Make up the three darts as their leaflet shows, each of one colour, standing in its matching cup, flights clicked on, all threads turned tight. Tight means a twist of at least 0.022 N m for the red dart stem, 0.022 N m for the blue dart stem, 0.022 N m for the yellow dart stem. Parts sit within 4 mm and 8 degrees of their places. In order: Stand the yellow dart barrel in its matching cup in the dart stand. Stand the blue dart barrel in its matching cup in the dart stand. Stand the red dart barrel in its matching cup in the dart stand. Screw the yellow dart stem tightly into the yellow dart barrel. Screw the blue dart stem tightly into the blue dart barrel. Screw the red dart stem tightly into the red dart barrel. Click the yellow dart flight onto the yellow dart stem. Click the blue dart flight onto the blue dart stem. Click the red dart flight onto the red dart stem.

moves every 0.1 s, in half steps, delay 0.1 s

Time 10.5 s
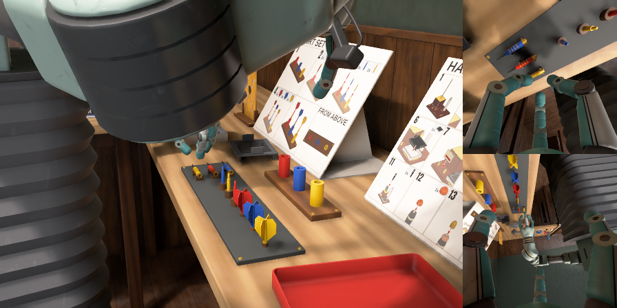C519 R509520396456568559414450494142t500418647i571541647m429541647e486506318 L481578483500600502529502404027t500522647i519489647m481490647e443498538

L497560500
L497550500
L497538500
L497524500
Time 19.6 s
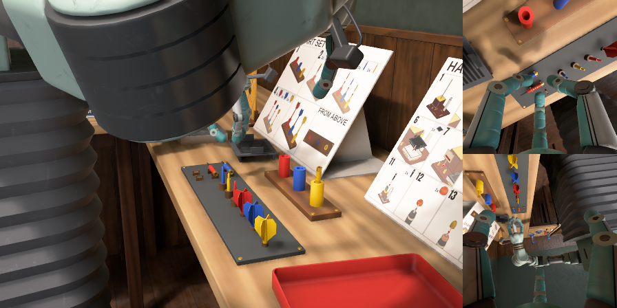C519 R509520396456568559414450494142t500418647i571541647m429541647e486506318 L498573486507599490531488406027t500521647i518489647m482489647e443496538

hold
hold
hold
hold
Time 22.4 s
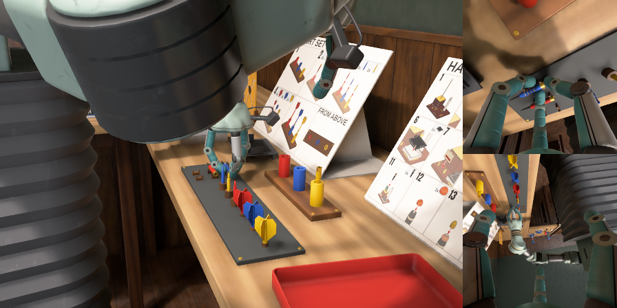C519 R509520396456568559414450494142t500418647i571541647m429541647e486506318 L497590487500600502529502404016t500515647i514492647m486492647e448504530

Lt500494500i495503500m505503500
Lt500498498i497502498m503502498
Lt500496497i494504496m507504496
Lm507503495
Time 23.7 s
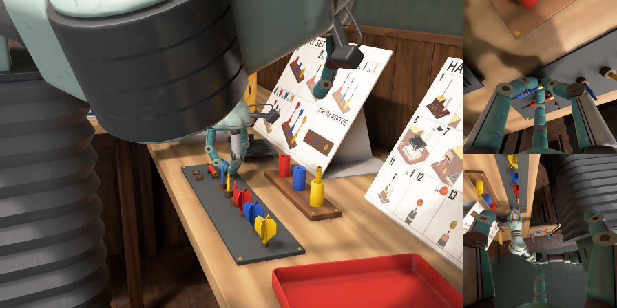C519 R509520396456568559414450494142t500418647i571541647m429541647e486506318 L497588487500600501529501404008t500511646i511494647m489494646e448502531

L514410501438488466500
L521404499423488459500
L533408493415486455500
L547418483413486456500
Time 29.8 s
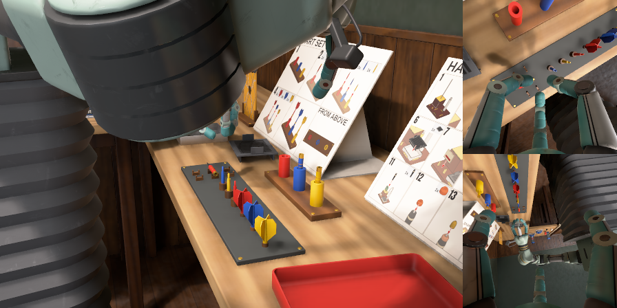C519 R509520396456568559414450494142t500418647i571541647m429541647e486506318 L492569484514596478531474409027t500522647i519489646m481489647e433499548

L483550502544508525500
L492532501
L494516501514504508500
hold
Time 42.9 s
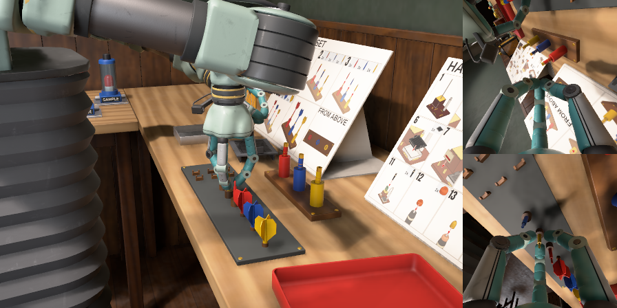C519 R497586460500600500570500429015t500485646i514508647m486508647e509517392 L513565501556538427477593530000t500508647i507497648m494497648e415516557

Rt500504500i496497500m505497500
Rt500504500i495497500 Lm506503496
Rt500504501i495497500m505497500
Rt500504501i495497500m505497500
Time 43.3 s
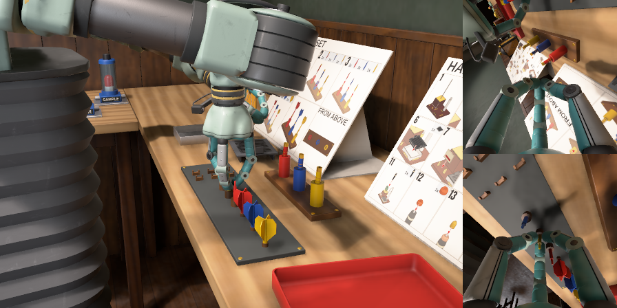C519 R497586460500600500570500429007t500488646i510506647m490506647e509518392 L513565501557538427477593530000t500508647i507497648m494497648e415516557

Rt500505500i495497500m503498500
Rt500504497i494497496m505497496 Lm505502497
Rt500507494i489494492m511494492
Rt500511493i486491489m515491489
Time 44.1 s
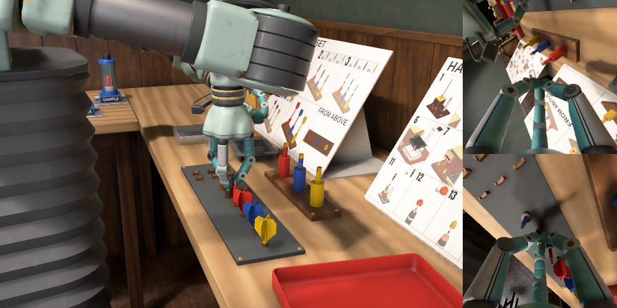C519 R497586460500600500570500429001t500491646i507504646m493505646e509518392 L513565501556538427477593530000t500508647i507497647m494496647e415516557

hold
R498480499 Lt500496498
R498458499500498500500 L499498494
R498432499500484500500 L504500475
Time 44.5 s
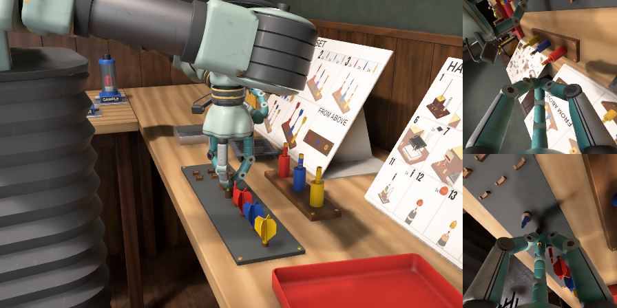C519 R497584460500600500570500429001t500491646i507504646m493504646e510516392 L513565501557538427477593530000t500508647i507497647m494496647e415516557

R501410498503468500500 L513502449
R512388492504442501500 L524508412
R532376485506422502500 L537512381
R572396471507410503500e512412456 L545514354
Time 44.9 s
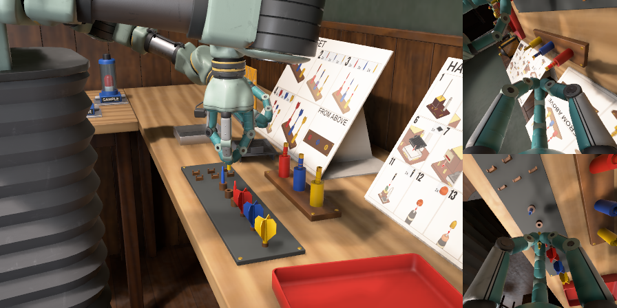C519 R498571460500600501582501443001t500491646i507504646m493504646e511508391 L516566493556537426477593530000t500508647i507497647m494496647e418516555

R608428461507406503500e508434442 L548516341
R637464451507406503500 L551522344
R651482446509410502500 L551530356
R648492447508414499500 L551538382
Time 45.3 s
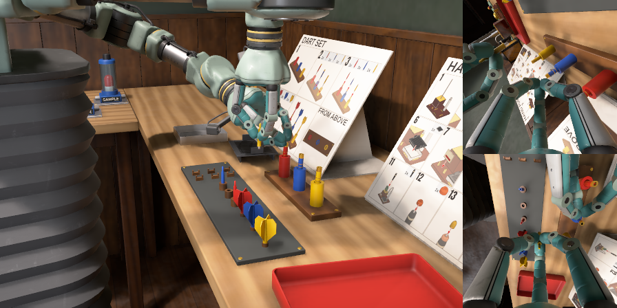C519 R514560455496600504599504490001t500491646i507504646m493504646e513496383 L524569469556538426477593530000t500508647i507497647m494496647e431519545

R636498452510422498500 L547544407
R604510463508432496500 L538538433
R570520477507446498500 L528528453
R536520488504464498500 L519516469
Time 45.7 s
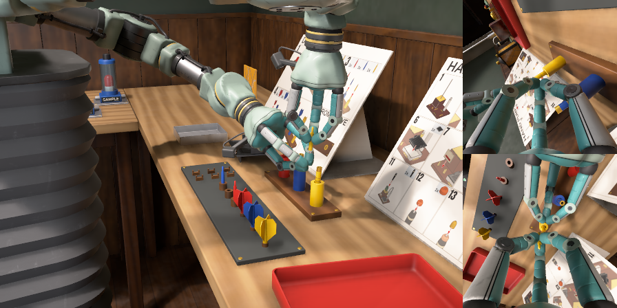C519 R535561448494600507595503530001t500491646i507504646m493504646e513493378 L532576455556538426477593530000t500508647i507497647m494496647e441525532

L513510477
R503502500t500510495i487494492m512491492 L508504486
hold
hold
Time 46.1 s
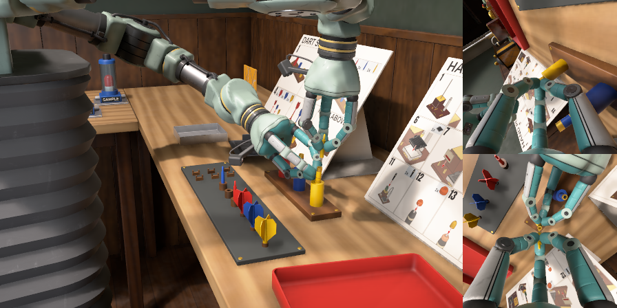C519 R538563447494599508591503541001t500491646i507504646m493504646e513494378 L534578452557538427477593530000t500508647i507497647m494497647e443528527

hold
hold
R496506499501490498500
R494512501503482497500
R494518501504480495500
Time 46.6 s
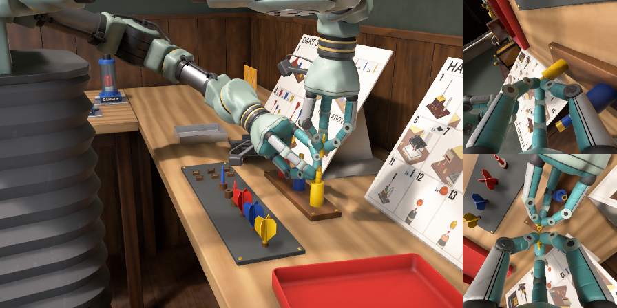C519 R538563447494600508591502542001t500491646i507504646m492504646e513494378 L534578452557538427477593530000t500508647i507497647m494497647e444528527

R496518499503484497500
R496518499501490498500
R497516500
R497510500
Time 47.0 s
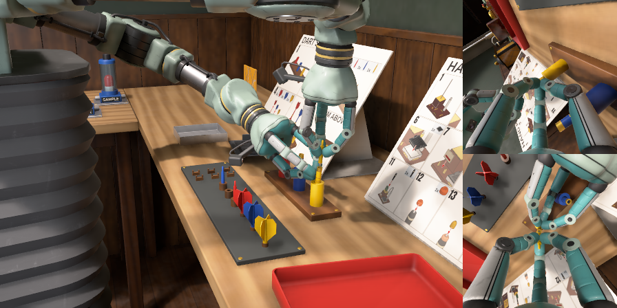C519 R538566447495599509586500551001t500491646i507504646m492504646e513496378 L534578452557538427477593530000t500508647i507497647m494497647e444528527

hold
hold
R497500500497550503500
R498500499495598509500 Lt500497498
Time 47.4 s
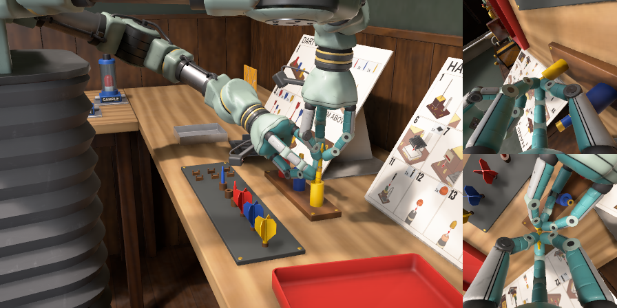C519 R538567447495600509586500551001t500491646i507504646m492504646e513497378 L534578452557538427477593530000t500508647i507497647m494497647e444528527

R498500499493640512500
R497500497493658515500i488493493 Lm505501498
R496500499492664514500
R496500499492666514500 Lt500496498
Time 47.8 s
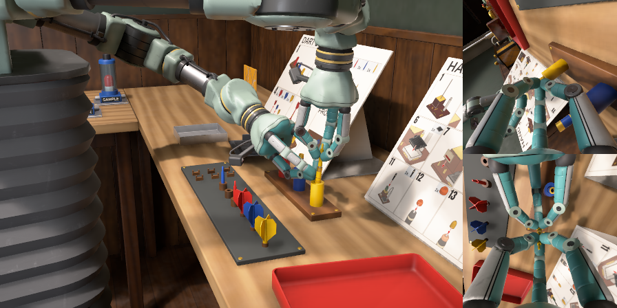C519 R538568447495599509598507483001t500491646i507504646m492504646e513499378 L534578452557538427477593530000t500509646i508498647m494497647e444528527

R497500500492668514500e498532506
R497500500492668514500
R498500499493668515500
R498500499493666515500
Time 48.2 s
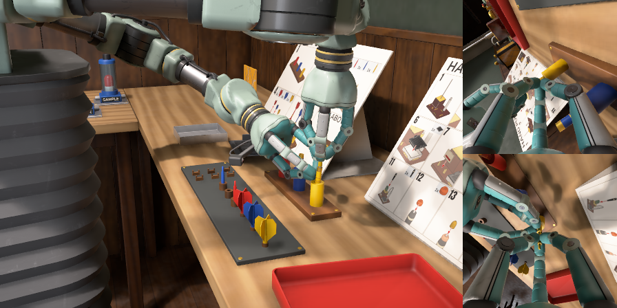C519 R538568447495600508558510419001t500491646i507504646m492504646e513502377 L534578452557538427477593530000t500509646i508498647m494497647e444528527

R497500500492666514500
R496500499492666514500
R497498500492668514500
R497500500492668514500e494538508
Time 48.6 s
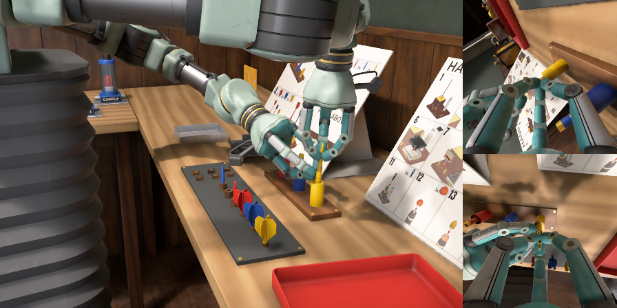C519 R538568447495600509473507404001t500491646i507504646m493504646e512506377 L534578452557538427477593530000t500509646i507498647m494497647e444528526

R497500500493668515500
R497500500493666515500
R497498500493666515500
R497498500492666514500
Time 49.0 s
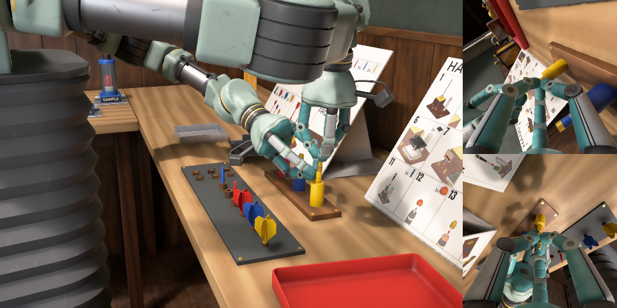C519 R537568447495599509404498472001t500491646i507504646m493504646e511513378 L534578452557538427477593530000t500509646i507498647m494497647e444528527

R497500500492666514500
R498498499492666514500e491540518
R498500499493666515500
R498500499493666515500
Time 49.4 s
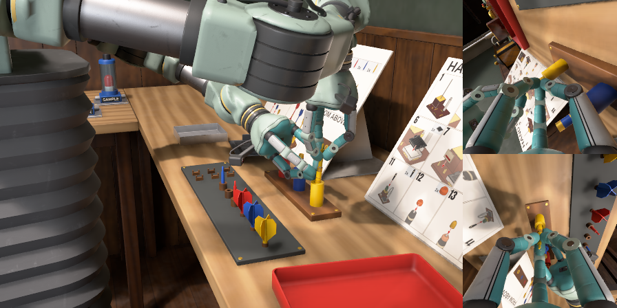C519 R537568447495600509413492548001t500491646i507504646m493504646e510516378 L534578452557538427477593530000t500509646i508498647m494497647e444528527

R498498499493666515500
R498498499492664514500
R498500499492660514500
R498498499492652514500t500509495i489494493m510493493
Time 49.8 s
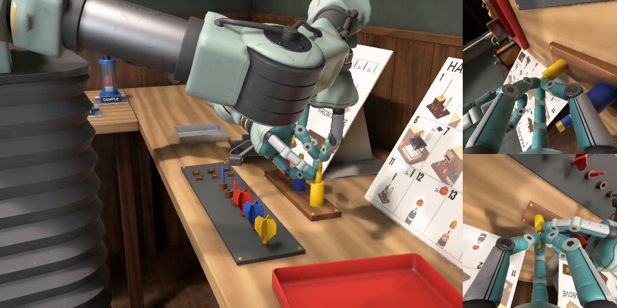C519 R537568447495599509484490598001t500491646i507504646m493504646e509523380 L534578452557538427477593530000t500509646i508498647m494497647e444528526

R497498497495604509500t500504498i495498497m504497497e497510510
R497498497499544504500t500499500i501500500m499500500
R497498497500504500500t500498500i502501500m499501500e505486497
R498498499501490498500t500497500i503501500m498501500e506486499
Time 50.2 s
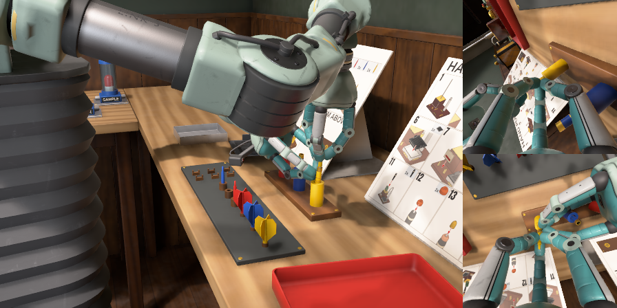C519 R537568447495600508546495589003t500490646i508504647m492505646e508525382 L534578452557538427477593530000t500509646i508498647m494497647e444528526

Rt500497500i503501500m497501500
Rt500498500i502501500
R498498499i502502500m498501500
Rt500499500
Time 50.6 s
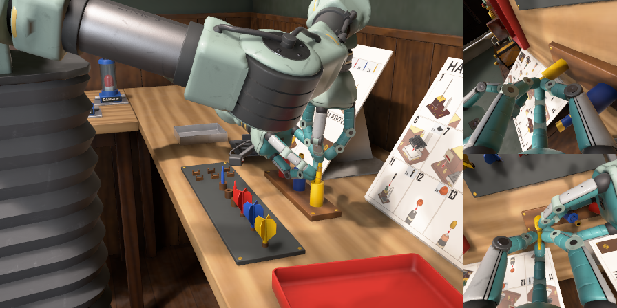C519 R537568447495600509542494590010t500487646i511506647m489506647e508524381 L534578452557538427477593530000t500509646i508498647m494497647e444528527

R498498499500496500500
R498498499503462497500e508476499
R498498499503418493500e513456493
R498496499506380489500
R498496499507360488500
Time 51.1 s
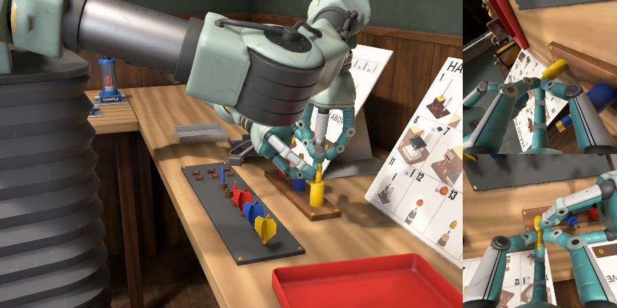C519 R537568447495600509527493596012t500486646i512507646m488507646e509521380 L534578452557537427477593530000t500509646i508498647m494497647e444528527

R498496499507352488500
R500498497507350488500
R500498497507348488500
R497498497507348488500
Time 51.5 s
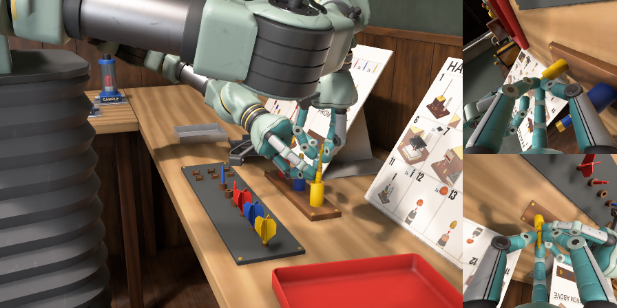C519 R537568447495600509452490587012t500486646i512507647m488507646e511514378 L534578452557538427477593530000t500509646i508498647m494497647e444528527

R498496499508348486500
R498496499508348486500
R498498499508348486500
R498498499508348486500
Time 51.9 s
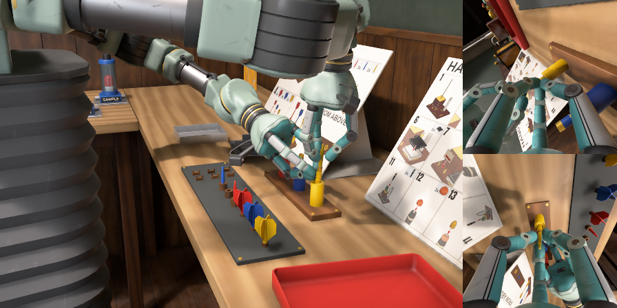C519 R537568447495600509403493524012t500486646i512507647m488507646e512509377 L534578452557538427477593530000t500509646i508498647m494497647e444528527

R497498497508348486500
R498496499508348486500
R497498497506348487500
R498496499507348485500
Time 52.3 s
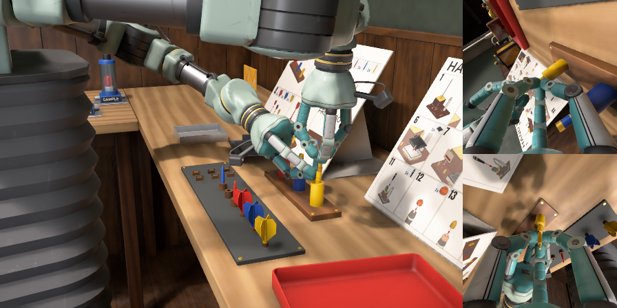C519 R537568447495599509416501445012t500486646i512507647m488507646e512505377 L534578452557538427477593530000t500509646i508498647m494497647e444528527

R498498499507348485500
R498496499508348486500
R497498497507348488500e501488506
R498496499507348488500
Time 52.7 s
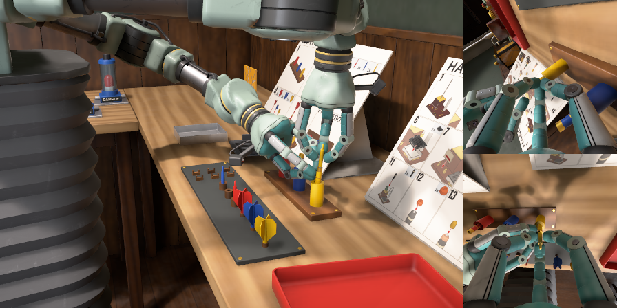C519 R537568447495600509483508402012t500486646i512507647m488507646e513500377 L534578452557538427477593530000t500509646i508498647m494497647e444528527

R498498499507346488500
R498498499508346486500 Lm504501498
R498498499508348486500
R498498499508348486500t500502500i498499500m502499500
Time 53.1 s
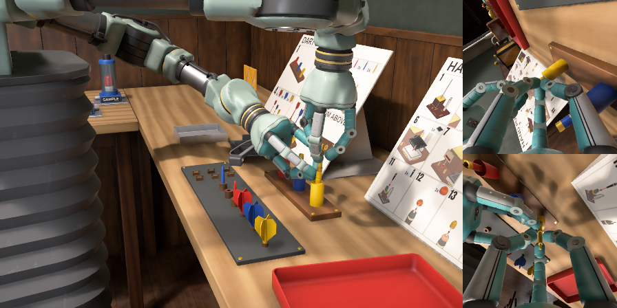C519 R537568447495599509561510421012t500486646i512507647m488507646e513498378 L534578452557538427477593530000t500509646i508498647m494497647e444528527

R498496499506348487500t500504500i496498500m504498500
R498496499506350487500m504498500
R498498499506384489500t500504500i496497500m504498500
R498498499505428494500t500504500i496497500m505497500
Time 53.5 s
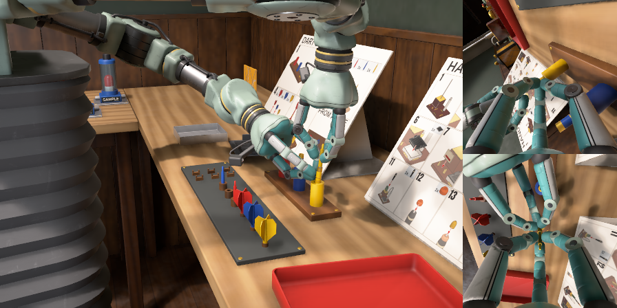C519 R537568447495600508599506491006t500489646i510506647m490505647e513495378 L534578452557538427477593530000t500508646i507498647m494497646e444528527

Rt500501500i499499499m501500499
Rt500503498i495497496m506497496
Rt500507496i489494493m511494493
Rt500510494i486492491m515492491
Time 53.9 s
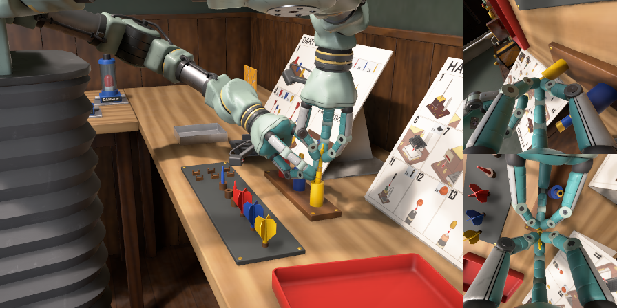C519 R538568447495599509597503523003t500491646i508505646m492504647e513494378 L534578452557538427477593530000t500508646i507498647m494497646e444528527

R497496500500504500500
R497496500497540503500
R497496500495588509500m513493492 Lm505501498
R497496500493632512500
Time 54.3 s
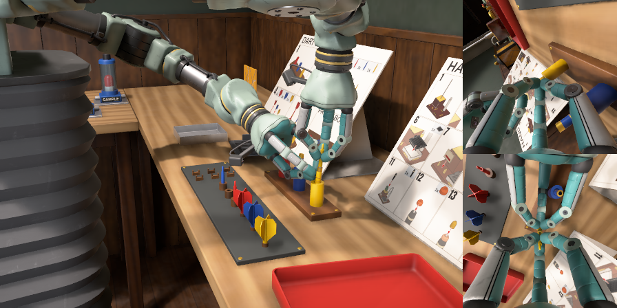C519 R538568447495599509598503519001t500492646i507505646m492504646e513494378 L534578452557538427477593530000t500508646i507498647m494497646e444528527

R498496499492654514500
R498496499492662514500
R497496497492664514500
R497498497493666512500e500528503
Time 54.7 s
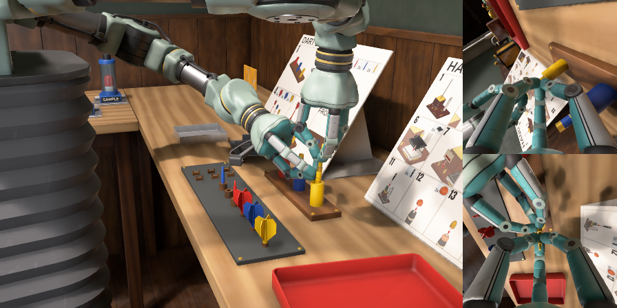C519 R538568447495600508584509447001t500492646i507505646m492504646e513496378 L534578452557538427477593530000t500508646i508498647m494497646e444528527

R497496497492666514500
R498496499492666514500
R498496499492666514500
R498496499492666514500
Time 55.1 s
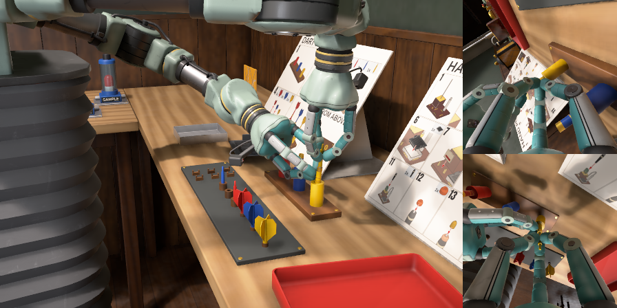C519 R537568447495600508511509401001t500491646i508504646m492504646e513500377 L534578452557538427477593530000t500508646i508498647m494497646e444528527

R497498500492666514500
R498496499492666514500
R497498500492666514500e495534503
R496496499492666514500
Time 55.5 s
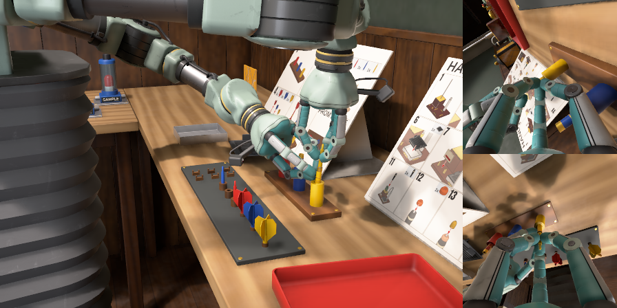C519 R538568447495600508422501437001t500491646i508504646m492504646e512504377 L534578452557538427477593530000t500508646i508498647m494497646e444528527

R496498499492666514500
R498496499492666514500
R498496499492666514500
R498496499492666514500
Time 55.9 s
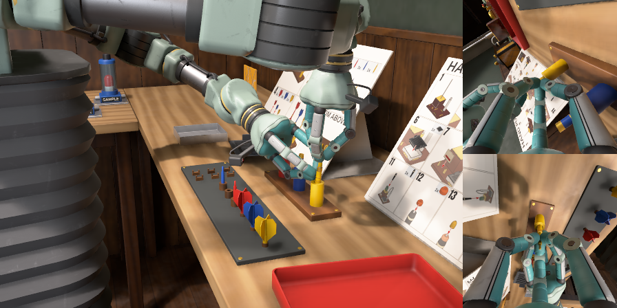C519 R537568447495600508403493522001t500491646i508504646m492504646e512509377 L534578452557538427477593530000t500508646i508498647m494497646e444528527

R498496499492664514500
R497498500492664514500
R497496500492666514500e492538514
R496496499492666514500
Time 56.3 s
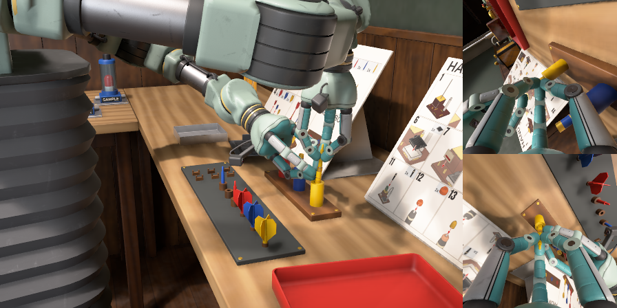C519 R538568447495600508446490584001t500491646i508504646m492504646e511513378 L534578452557538427477593530000t500508646i508498647m494497646e444528527

R497496497492666514500
R497496497492666514500 Lm505502498
R498498499493662512500t500508496i489494494m511494493
R498498499495612509500t500503498i495497497m505498497
